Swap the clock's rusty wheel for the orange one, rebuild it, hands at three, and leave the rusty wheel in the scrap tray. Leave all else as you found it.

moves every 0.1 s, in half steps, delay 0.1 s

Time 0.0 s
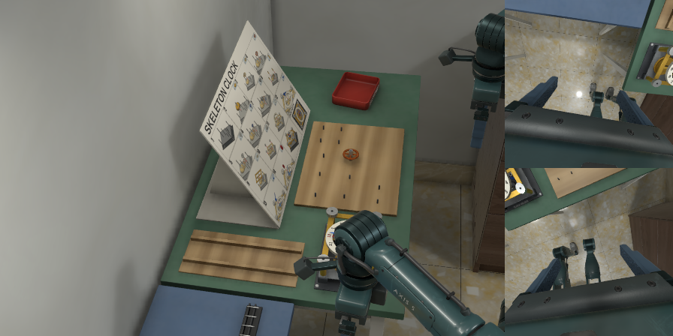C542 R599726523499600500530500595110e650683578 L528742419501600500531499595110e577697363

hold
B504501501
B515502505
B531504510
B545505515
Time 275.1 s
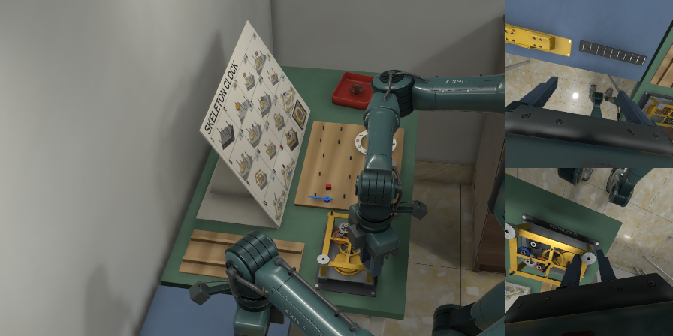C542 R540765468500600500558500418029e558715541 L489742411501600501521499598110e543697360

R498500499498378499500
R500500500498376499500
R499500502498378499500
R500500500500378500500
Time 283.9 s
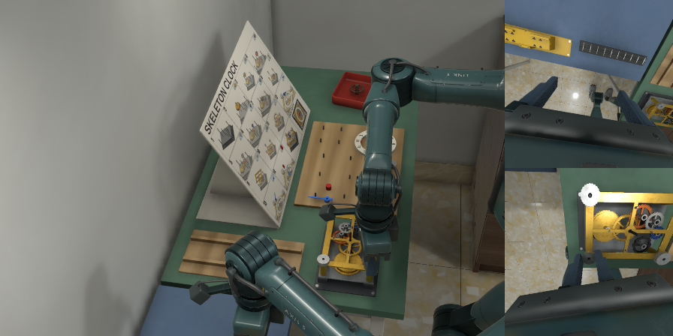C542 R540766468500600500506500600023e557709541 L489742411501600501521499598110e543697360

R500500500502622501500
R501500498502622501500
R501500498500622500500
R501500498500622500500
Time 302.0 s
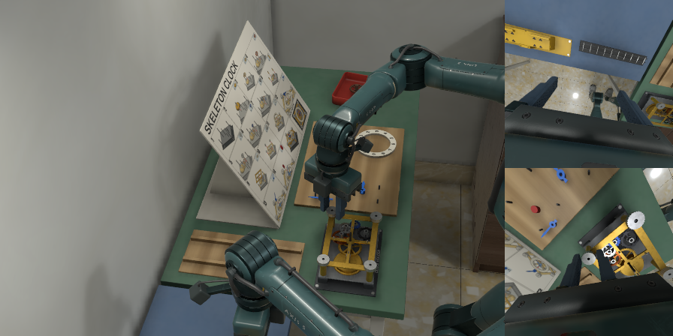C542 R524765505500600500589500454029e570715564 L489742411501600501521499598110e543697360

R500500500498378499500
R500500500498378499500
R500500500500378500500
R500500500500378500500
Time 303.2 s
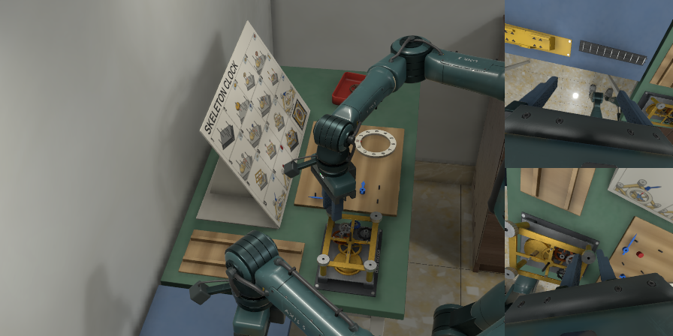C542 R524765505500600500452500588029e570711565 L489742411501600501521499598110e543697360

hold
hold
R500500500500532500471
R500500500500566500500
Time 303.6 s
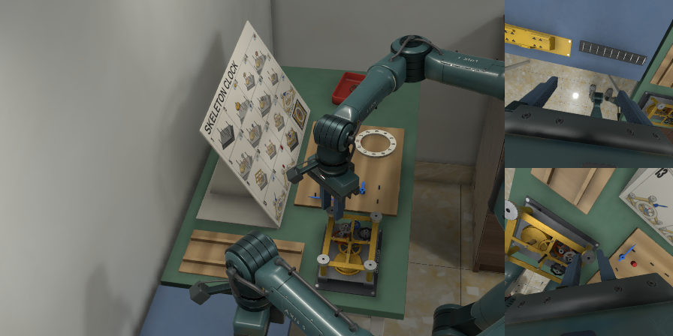C542 R524765505500600500443500582029e570711565 L489742411501600501521499598110e543697360

R500500500500594500500
R500500500500612500500
R500500500502620501500
R500500500502622501500
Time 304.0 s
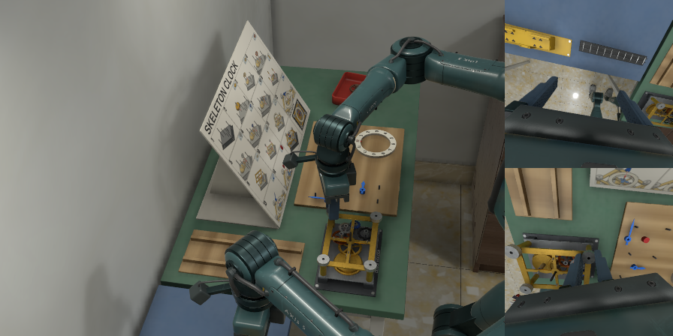C542 R524765505500600500511500599022e570713565 L489742411501600501521499598110e543697360

R499500502500624500500
R501500503500622500500e500500500
R501500503502622501500
R501500503502622501500
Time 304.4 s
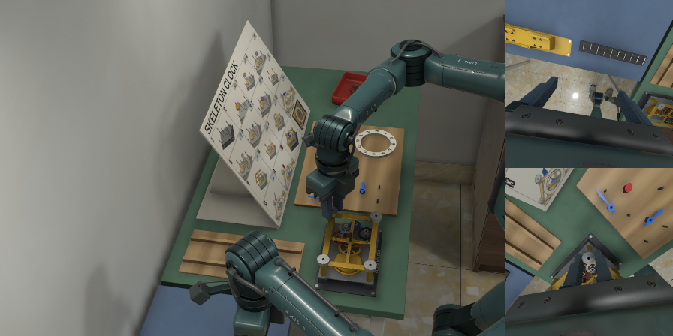C542 R524765505500600500578500562022e570713565 L489742411501600501521499598110e543697360

R501500503502622501500
R501500503500622500500
R501500503502622501500
R501500503502624501500
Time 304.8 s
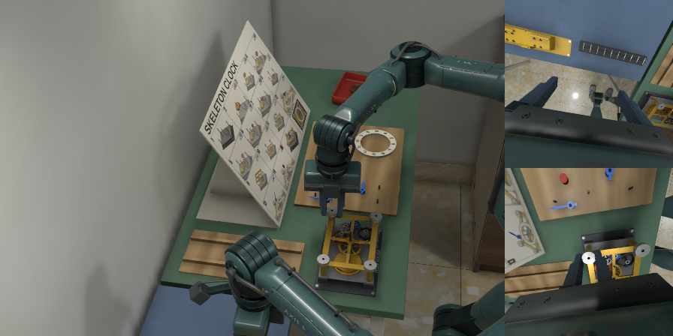C542 R524765505500600500597500478022e570715564 L489742411501600501521499598110e543697360

R502500501500622500500
R502500501500622500500
R502500501503622499500
R502500501503624499500
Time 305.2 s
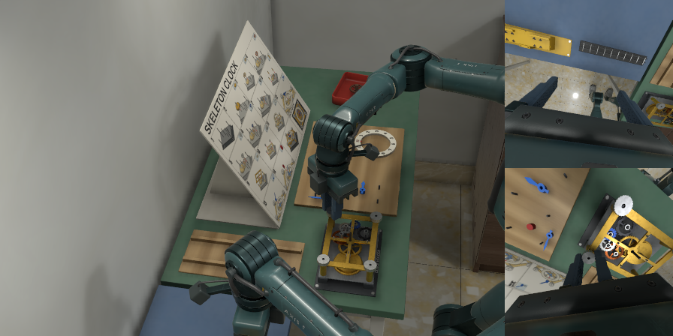C542 R524765505500600500533500405022e571718564 L489742411501600501521499598110e543697360

R502500501502622501500
R502500501502622501500
R502500501500622500500
R502500501500622500500
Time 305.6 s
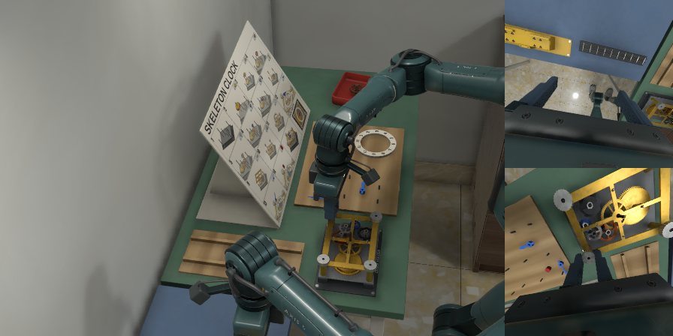C542 R524765505500600500456500410022e571720564 L489742411501600501521499598110e543697360

R502500501500622500500
R502500501500622500500
R502500501502622501500
R502500501502614501500
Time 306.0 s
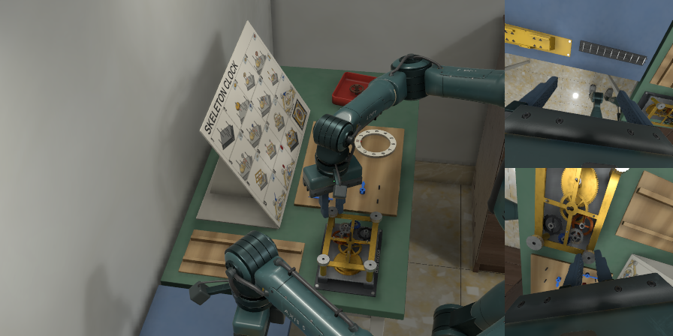C542 R524765505500600499401500489022e571723563 L489742411501600501521499598110e543697360

R500500500500574500500
hold
R500500500500504500500
hold
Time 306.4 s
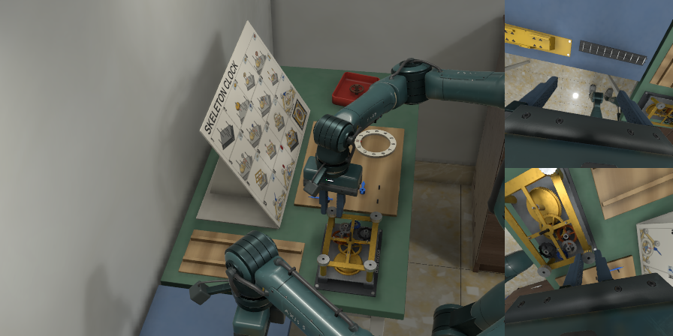C542 R524765505500600500405500532022e572724562 L489742411501600501521499598110e543697360

hold
R500500500500468500510
R500500500500434500507
R500500500500406500500
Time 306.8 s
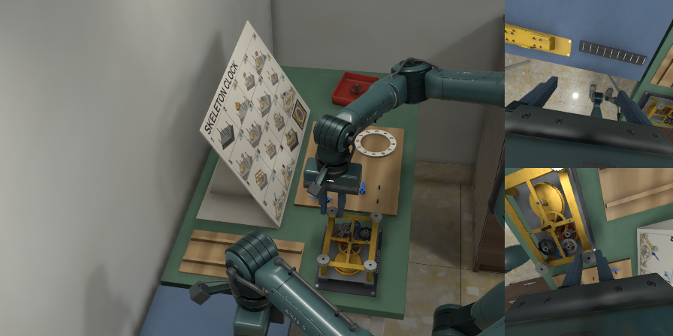C542 R524765505500600500401500510030e571724562 L489742411501600501521499598110e543697360

R500500500501388498500
R502500501499380497500
R500500500498378499500
R500500500498378499500
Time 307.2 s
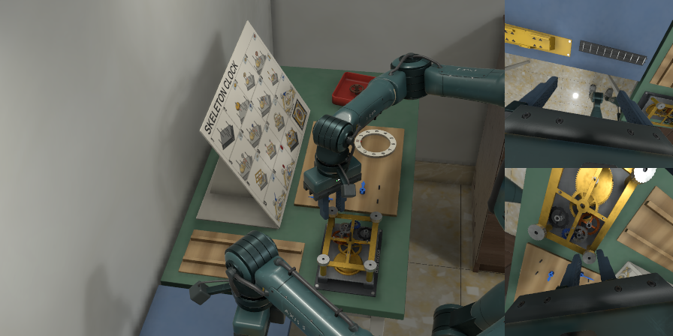C542 R524765505501600500420500440029e571721563 L489742411501600501521499598110e543697360

R501500498500378500500
R500500500500378500500
R500500500498378499500
R500500500498376499500
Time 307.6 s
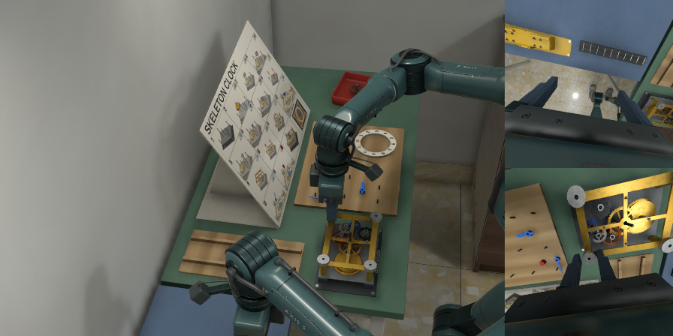C542 R524765505501600500507500400029e571718564 L489742411501600501521499598110e543697360

R500500500500376500500
R500500500500378500500
R500500500498380499500
R500500500498378499500
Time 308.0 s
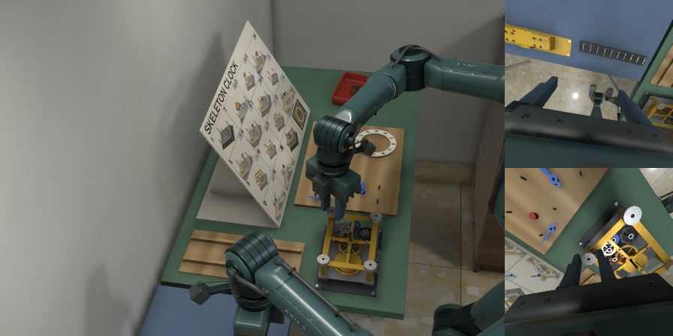C542 R524765505500600500583500444029e571716564 L489742411501600501521499598110e543697360

R500500500498378499500
R500500500500378500500
R500500500500378500500
R500500500498378499500
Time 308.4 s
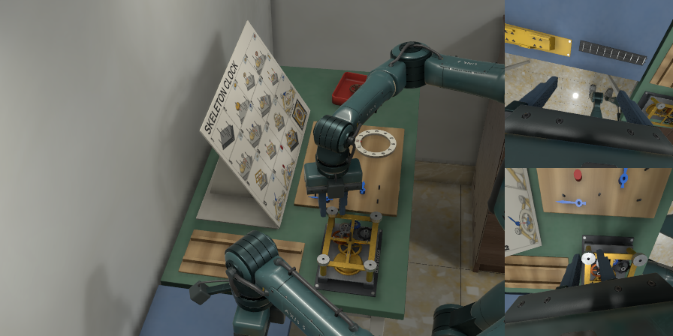C542 R524765505500600500595500530029e570714564 L489742411501600501521499598110e543697360

R500500500498378499500
R499500502500380500500
R500500500500378500500
R500500500500378500500
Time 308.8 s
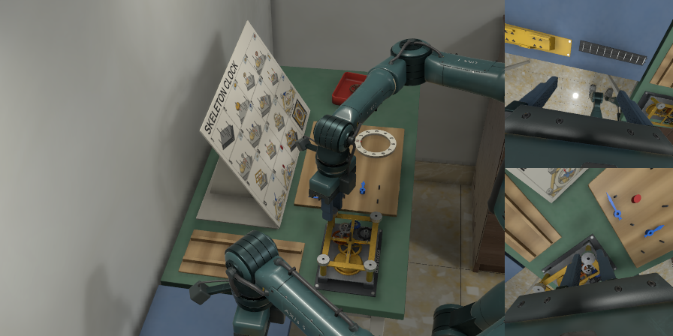C542 R524765505500600500547500588029e570713565 L489742411501600501521499598110e543697360

R500500500498378499500
R500500500499378497500
R500500500500386500500
R500500500500426500500
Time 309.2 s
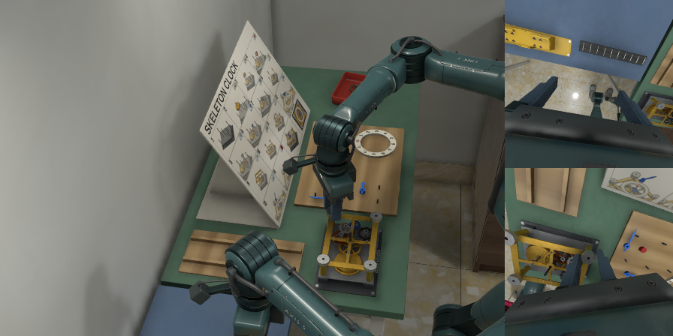C542 R524766505500600500460500592029e570712565 L489742411501600501521499598110e543697360

R500500500500472500500
hold
hold
R500500500500532500471
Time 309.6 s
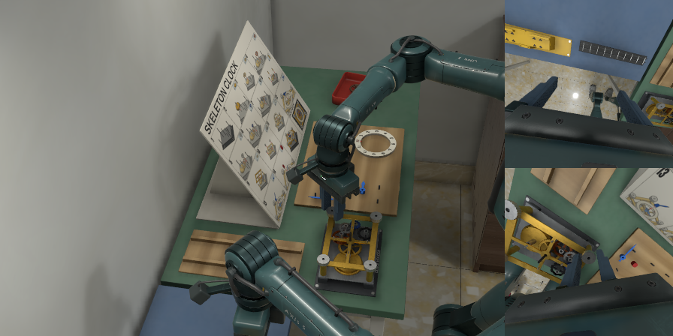C542 R524765505500600500441500581029e570711565 L489742411501600501521499598110e543697360

R500500500500566500500
R500500500502594501500
R500500500502612501500e500498500
R500500500500620500500
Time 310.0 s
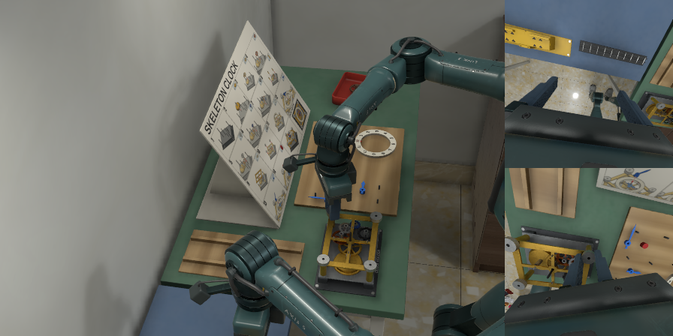C542 R524765505500600500500500600022e570712565 L489742411501600501521499598110e543697360

R500500500500622500500
R499500502502622501500
R499500502502624501500
R501500503502622501500
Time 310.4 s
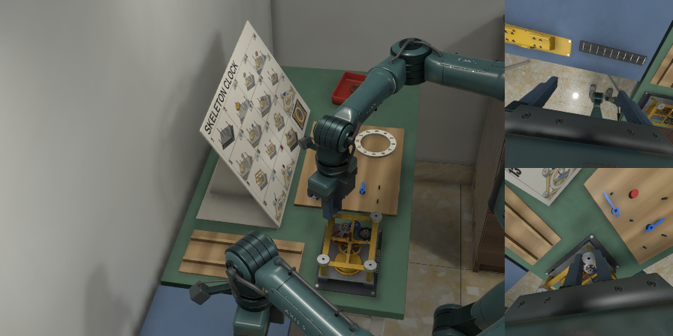C542 R524766505500600500578500562022e570713565 L489742411501600501521499598110e543697360

R501500503502622501500
R501500503502622501500
R501500503502624501500
R501500503502624501500
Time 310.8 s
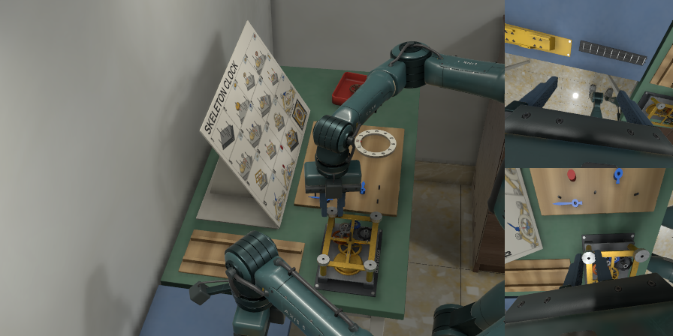C542 R524766505500600500599500489022e570715564 L489742411501600501521499598110e543697360

R502500501502622501500
R502500501502622501500
R502500501503622499500
R503500502503622499500
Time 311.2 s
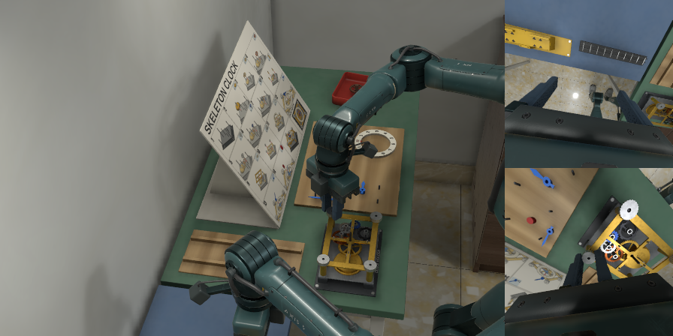C542 R524766505500600500553500415022e571717564 L489742411501600501521499598110e543697360

R503500502502622501500
R502500501502620501500
R502500501501622498500
R502500501501622498500
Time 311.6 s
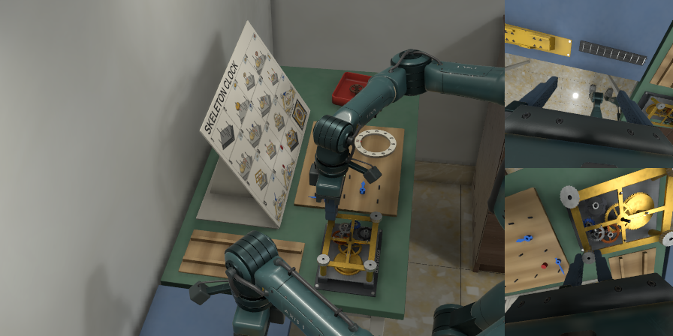C542 R524766505500600500466500406022e571719564 L489742411501600501521499598110e543697360

R502500501500622500500e502504501
R503500499500622500500
R503500499502622501500
R503500499502622501500
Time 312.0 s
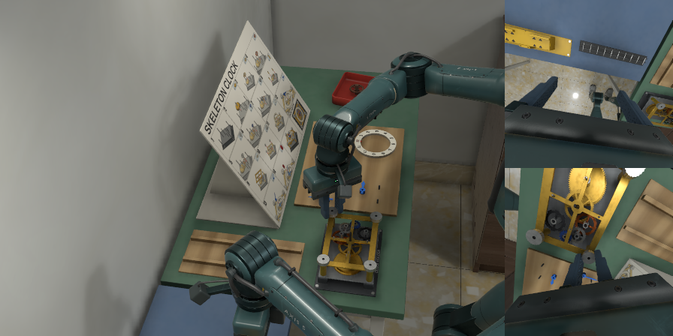C542 R524766505500600499405500468022e571721563 L489742411501600501521499598110e543697360

R502500501500612500500
R500500500500572500500
R500500500500528500500
hold
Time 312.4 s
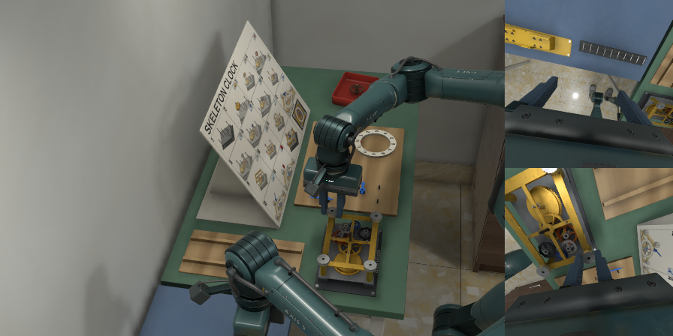C542 R524766505500600500405500532022e572724562 L489742411501600501521499598110e543697360

hold
R500500500500468500510
R500500500500434500507
R500500500501406498500
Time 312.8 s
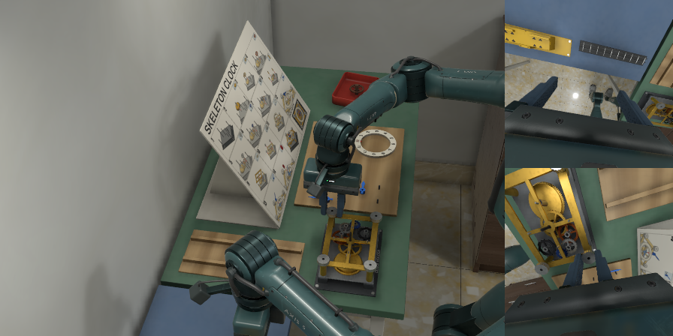C542 R524766505500600500401500510029e571723563 L489742411501600501521499598110e543697360

R500500500499388497500
R501500498498380499500
R500498500497378501500
R500500500500378500500
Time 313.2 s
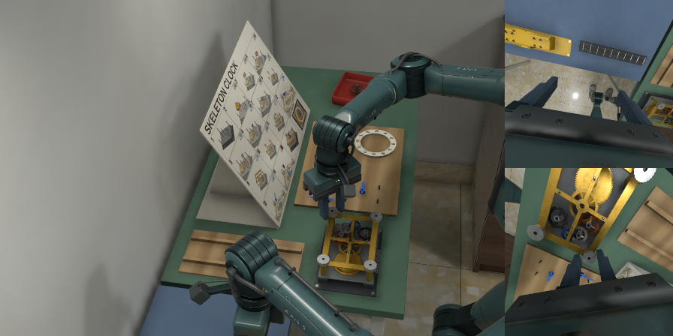C542 R524766505500600500420500440029e571721563 L489742411501600501521499598110e543697360

R500500500500378500500
R500500500500378500500
R500500500500378500500
R500500500498378499500
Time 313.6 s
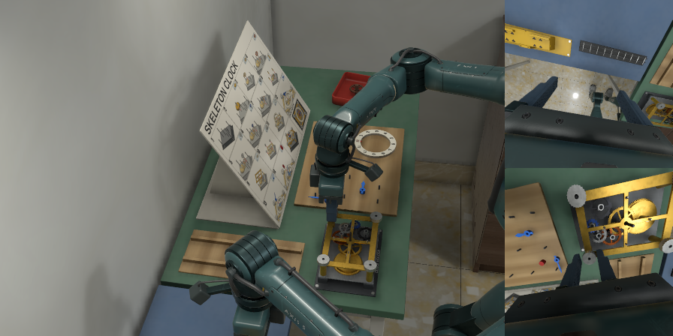C542 R524766505500600500508500400029e571718564 L489742411501600501521499598110e543697360

R500500500498378499500
R500500500500378500500
R500500500500378500500
R500500500500378500500
